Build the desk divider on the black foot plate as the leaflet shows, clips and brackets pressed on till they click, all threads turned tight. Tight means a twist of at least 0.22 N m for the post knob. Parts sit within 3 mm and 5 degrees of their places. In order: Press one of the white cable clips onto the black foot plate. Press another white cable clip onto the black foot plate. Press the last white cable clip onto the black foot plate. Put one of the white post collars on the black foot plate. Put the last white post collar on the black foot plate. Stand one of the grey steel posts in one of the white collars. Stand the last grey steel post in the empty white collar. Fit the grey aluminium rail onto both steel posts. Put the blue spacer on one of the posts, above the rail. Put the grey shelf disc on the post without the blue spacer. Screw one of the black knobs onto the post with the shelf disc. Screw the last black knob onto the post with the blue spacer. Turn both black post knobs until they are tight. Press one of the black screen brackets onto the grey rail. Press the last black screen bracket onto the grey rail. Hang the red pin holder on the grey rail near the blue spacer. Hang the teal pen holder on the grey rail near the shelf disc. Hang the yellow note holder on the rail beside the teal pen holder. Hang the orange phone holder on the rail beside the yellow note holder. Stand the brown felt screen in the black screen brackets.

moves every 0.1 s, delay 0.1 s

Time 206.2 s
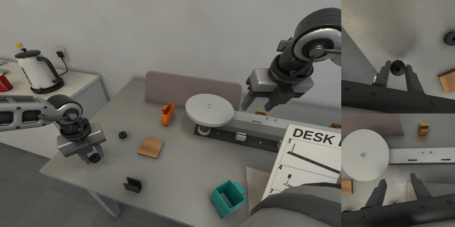C542 R558566334503595532600498495054e619521281 L436610319500600500585500552033e404519265 E472542

R446504508496481500500
R447507508496482500500
R447510508496482500500e461521547
R448513507496482499500
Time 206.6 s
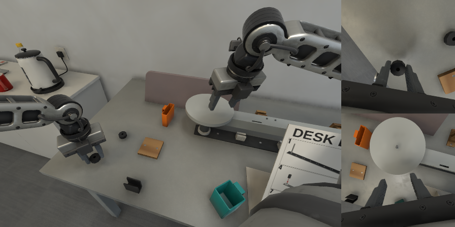C542 R535568338495597525597499523054e605533307 L436610319500600500585500552033e404519265 E472542

R449515507496481498500
R450518507496481499500
R451520508497482499500
R451521507497482498500
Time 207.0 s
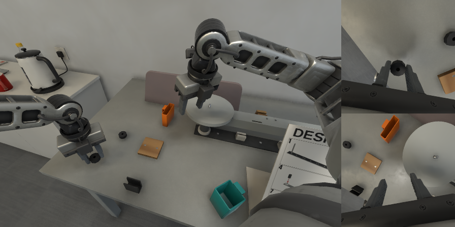C542 R513575341492598517587499549054e586540323 L436610319500600500585500552033e404519265 E472542

R451522507497482498500
R452522507497482498500
R452521508498482498500
R452521508498481497500
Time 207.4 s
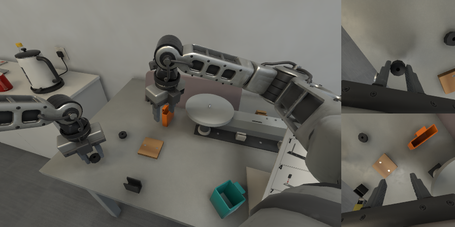C542 R492584344492599509571499571054e566546330 L436610319500600500585500552033e404519265 E472542

R452522508498481497500
R452522508498482497500
R452521509498482497500
R454520509499483497500
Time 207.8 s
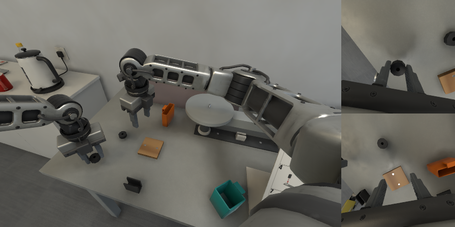C542 R471594347496600504548499588054e543549332 L436610319500600500585500552033e404519265 E472542

R460518507499485498500
R467515506499487499500
R477510505500491499500
R486506504500495500500
